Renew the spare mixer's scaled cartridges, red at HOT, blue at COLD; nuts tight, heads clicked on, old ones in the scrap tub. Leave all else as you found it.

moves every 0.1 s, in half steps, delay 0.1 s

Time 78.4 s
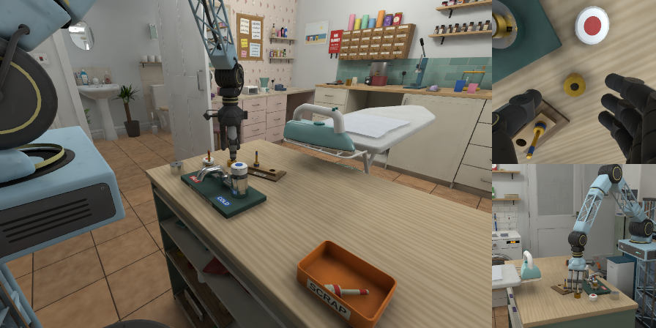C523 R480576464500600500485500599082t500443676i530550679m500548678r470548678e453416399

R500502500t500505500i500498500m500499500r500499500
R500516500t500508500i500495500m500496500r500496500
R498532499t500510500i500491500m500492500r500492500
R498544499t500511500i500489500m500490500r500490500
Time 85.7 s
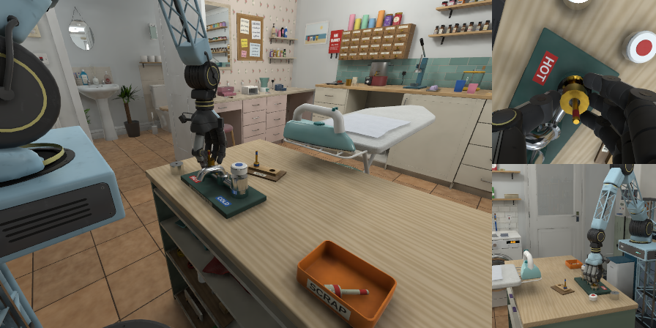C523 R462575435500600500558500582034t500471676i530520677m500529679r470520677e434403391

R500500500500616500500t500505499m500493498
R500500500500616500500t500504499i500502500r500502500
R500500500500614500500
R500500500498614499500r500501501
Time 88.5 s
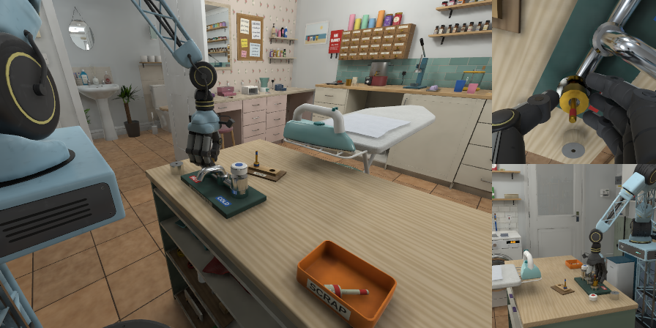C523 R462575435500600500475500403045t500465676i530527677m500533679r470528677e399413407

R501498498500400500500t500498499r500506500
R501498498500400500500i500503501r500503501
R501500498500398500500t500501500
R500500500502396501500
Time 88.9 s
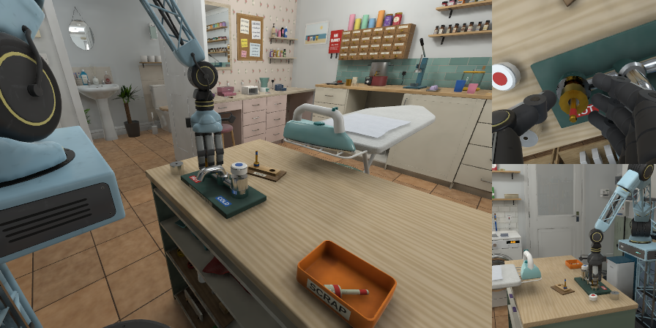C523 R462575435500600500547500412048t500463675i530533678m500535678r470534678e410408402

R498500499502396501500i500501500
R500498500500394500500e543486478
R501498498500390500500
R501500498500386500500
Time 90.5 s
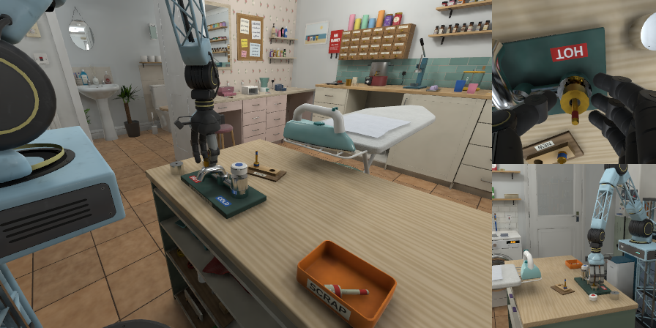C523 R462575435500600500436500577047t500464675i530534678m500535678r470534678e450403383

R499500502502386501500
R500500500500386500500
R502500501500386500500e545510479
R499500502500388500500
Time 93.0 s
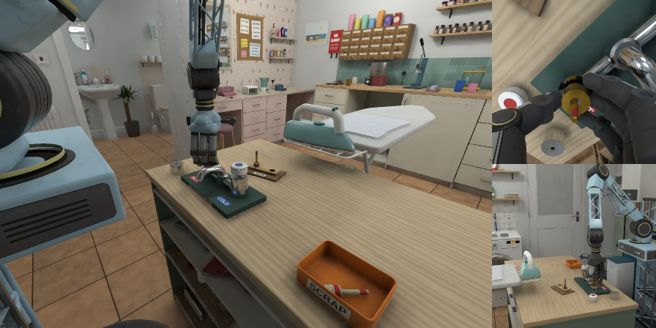C523 R462575436500600500486500401033t500474675i530517675m500530678r470517675e480413369

R499498493499598502500t500525490i500497500m500476494r500498500
R499500493500606500500t500522491i500501501m500478494r500502501
R496498494498608499500t500518494i500504502m500481496r500505502e438474527
R496498494500608500500t500515495i500505502m500483496r500505502
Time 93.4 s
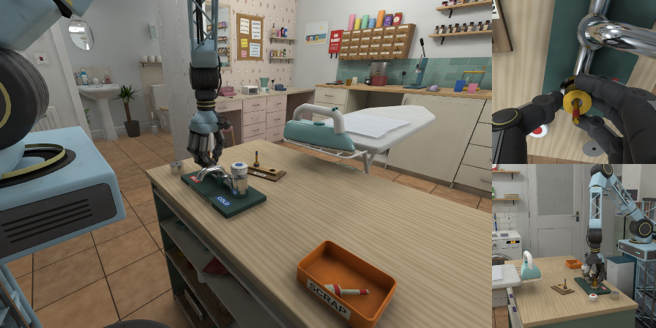C523 R463575436499600500428500430033t500475674i530509673m500531678r470510673e472409373

R495500496500610500500t500513496i500505502m500482496r500505502
R495500496500612500500t500512496i500504501m500483496
R494500498498614499500t500512496i500503501m500485496r500503501
R494500498498616499500t500512496
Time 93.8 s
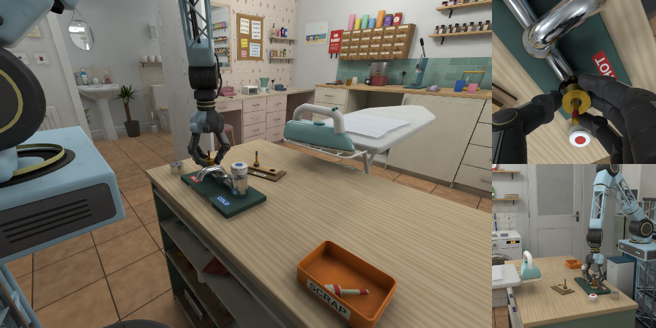C523 R463575435499600500400499503034t500473675i530514675m500530679r470515675e461405378

R496500499500618500500
R496500500500618500500t500513495
R497500501498618499500
R497500501498616499500t500515495i500499500m500484496r500499500
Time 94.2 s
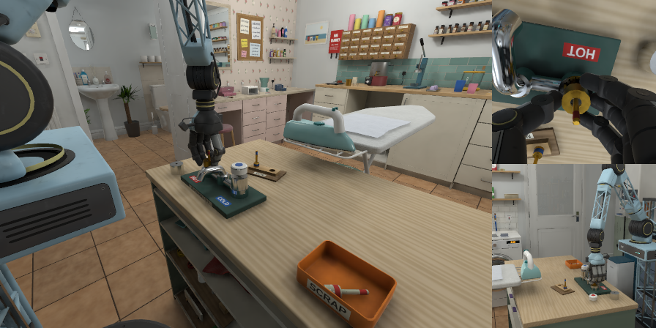C523 R462575435499600500436499577034t500473675i530516676m500530679r470517676e450403383

R497500501500616500500t500516495m500483496r500498500
R499500502500618500500i500498500
R499500504500618500500
R500500504498618499500
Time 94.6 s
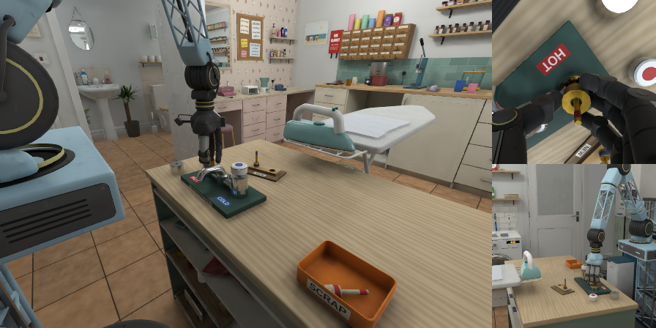C523 R462575434499600500516500599034t500473675i530515676m500530679r470515676e441402387

R501500503498616499500t500514496i500501500m500484496r500501500
R501500503500616500500t500512496i500502500m500485496r500502500
R502500501501618498500e444508527
R504500501500618500500t500511497i500502501m500486497
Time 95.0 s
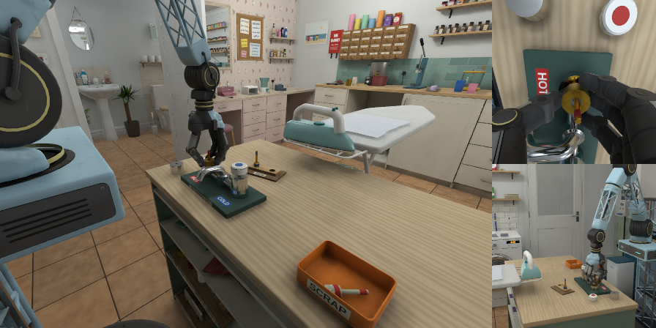C523 R461575435499600500590500544034t500473675i530515676m500530679r470516676e428403393

R503500503500618500500
R504500501500616500500t500513496
R502502501498614499500
R502502501498612499500
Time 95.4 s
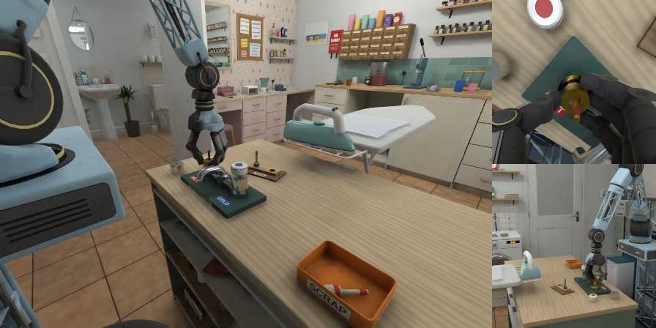C523 R461575435499600500593501462034t500472676i530517676m500529679r470517676e418406398

R504500500500608500500t500512496r500501500
R503502499500606500500
R503502499498606499500m500488497
R503500499498606499500e439526527
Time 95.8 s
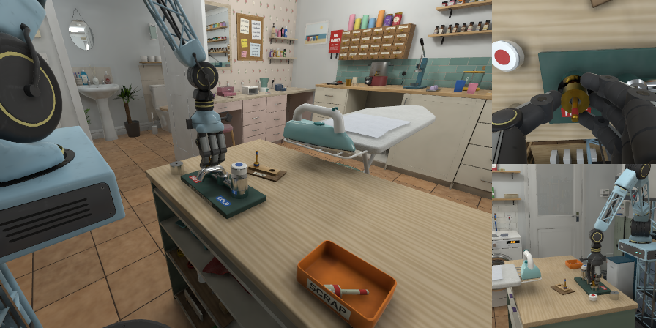C523 R461575435499600500539501408034t500472676i530517676m500529679r470518676e408409403

R503502497500606500500t500513496m500487496
R503502497500602500500
R501500496498590499500
R501500498498574499500r500499500
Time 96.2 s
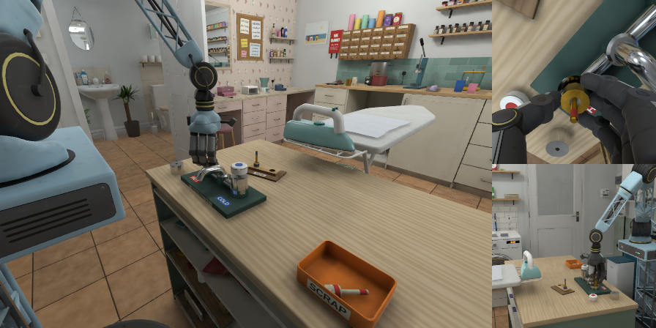C523 R462575436499600500466500406034t500472676i530517676m500529679r470518676e397414408

R501500498500546500500
R501500496500520500500
R500500496
hold
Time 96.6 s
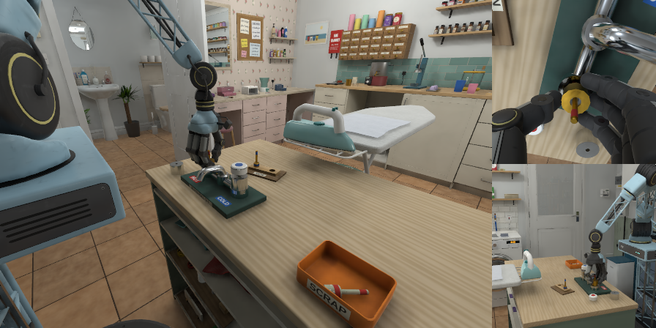C523 R462575436499600500441500419034t500472676i530517676m500530679r470517676e394416410

Rt500510497m500488497
R499500497500504500500t500504499m500495499
R499500497500508500500t500499500m500501500
R499500497500508500500i500501500r500501500
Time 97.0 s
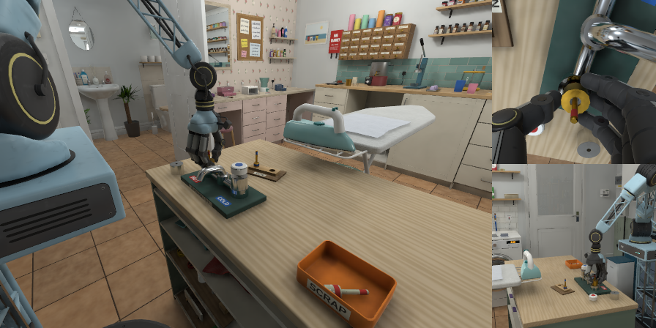C523 R462575436500600500439500421036t500471676i530517676m500530679r470517676e394416410

R499502497500502500500i500502500m500501500r500502500
R499500497500480500500t500500499m500501500
R501500498500454500500t500498500i500503500m500503500r500503500e518490492
R500500500500428500500t500495500i500508501m500505500r500508501
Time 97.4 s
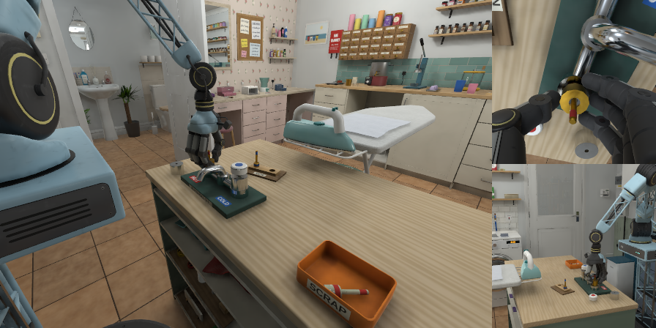C523 R462575435500600500451500413039t500469676i530519677m500532679r470519676e396415409

R498500499500410500500t500492500i500513501m500506499r500513502
R500498500500400500500i500512501m500503499r500512502
R501498498500400500500t500498500i500508501m500500499r500508501
R500500500500400500500m500498500
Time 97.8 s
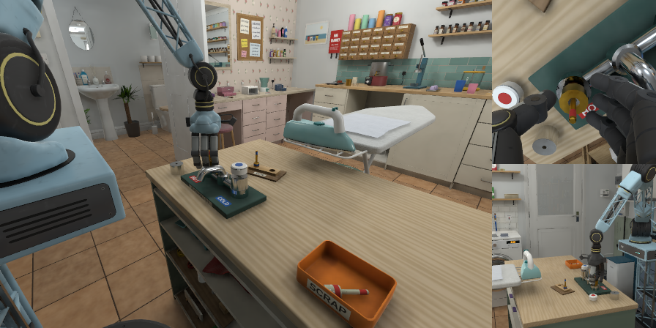C523 R462575435500600500519500402050t500462676i530532678m500536678r470532678e405410404

R501500498500398500500i500502500r500502500
R501498498500396500500
R500498500500394500500
R500500500499392502500e548486478
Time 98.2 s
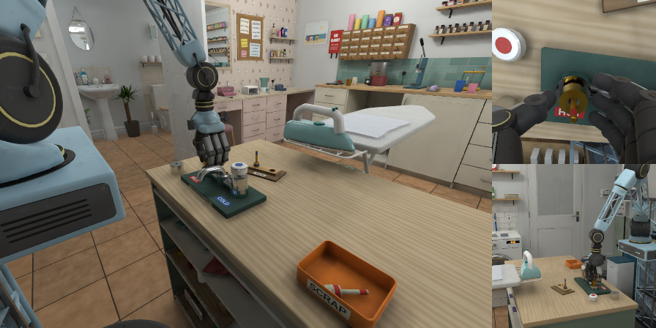C523 R462575435500600500575500434048t500463676i530534678m500535678r470533678e413407401

R501500498499388502500
R501500498502386501500
R500498500502386501500
R500500500500386500500
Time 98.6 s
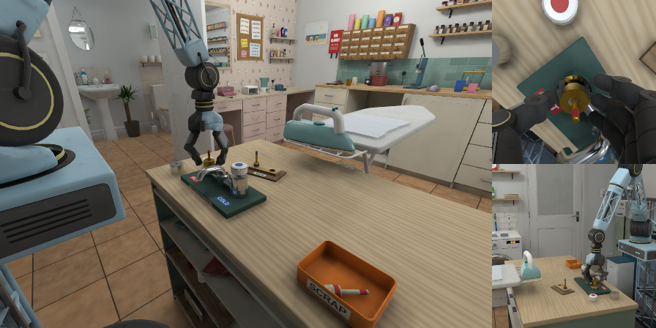C523 R462575435500600500599500511048t500463676i530534678m500535678r470534678e423404395

R500500500500384500500
R501500498500384500500
R501498498499386502500
R500500500499386502500
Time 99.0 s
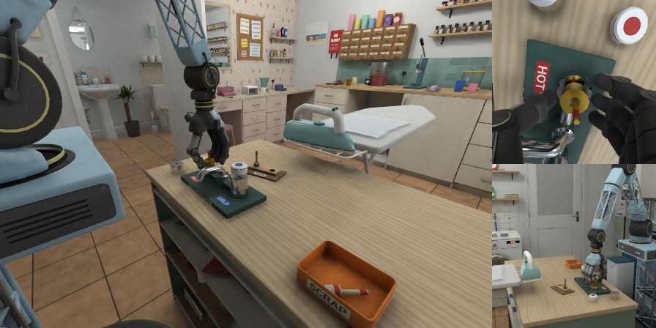C523 R462575435500600500548500588048t500463676i530534678m500535678r470534678e436403389

R502500501500386500500e543500483
R501500498500386500500
R498500499500386500500
R500500500500386500500
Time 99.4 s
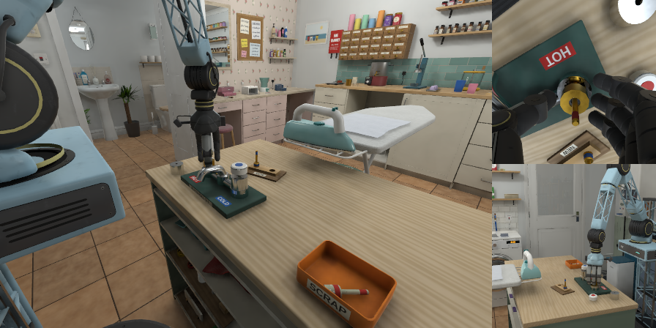C523 R462575435500600500476500597048t500463676i530534678m500535678r470534678e443403386

R502500501500386500500
R502500501500386500500
R500500500499384502500
R500500500499386502500e548510478
